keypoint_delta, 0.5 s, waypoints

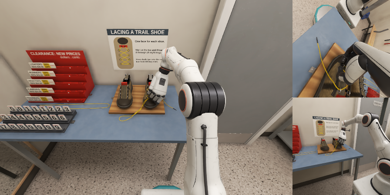R 64 514 638, -28 88 39, -14 36 -92, 4, tips 24 48 155, 25 86 156, 9 62 105, -14 57 94, -30 55 85. Base. Camera 587, 0 63 78, 100 0 0

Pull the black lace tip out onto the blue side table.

R499500498500501495501498503t500505500i501493500m500500500r500500500l500500500
